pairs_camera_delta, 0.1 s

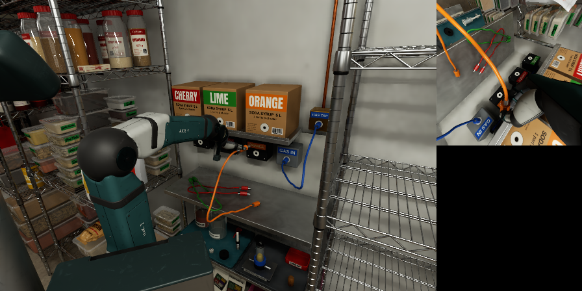R 88 11 929, 86 27 44, -45 -1 89, 14, tips 14 33 124, 24 62 125, 6 61 124. Base. Camera 1513, -4 -93 -37

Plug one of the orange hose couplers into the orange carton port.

position x=-2 y=-52 z=-23 rotation rx=-3.8 ry=-1.1 rz=-2.2 grip=-14 thumb thumb_x=+3 thumb_y=+20 thumb_z=-7 index index_x=-2 index_y=-12 index_z=-4 middle middle_x=+0 middle_y=-7 middle_z=-3 | base forward=+0 left=+0 turn_left=+0.0
